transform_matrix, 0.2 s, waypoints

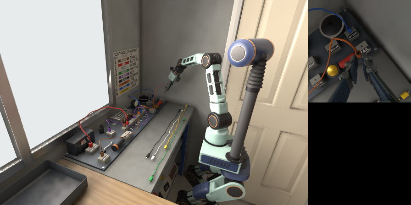R 503 -398 163, 46 -16 -87, -37 -93 -2, 12. Base. Camera 47 1017 678, 35 -85 -40, -92 -39 3
matrix: 0.807 -0.369 0.461 0.503 -0.332 -0.929 -0.162 -0.398 0.488 -0.022 -0.873 0.163; gripper: 0.012
base: 0.000 0.000 0.000

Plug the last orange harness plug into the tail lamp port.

matrix: 0.774 -0.343 0.532 0.525 -0.291 -0.939 -0.182 -0.415 0.562 -0.014 -0.827 0.117; gripper: 0.000
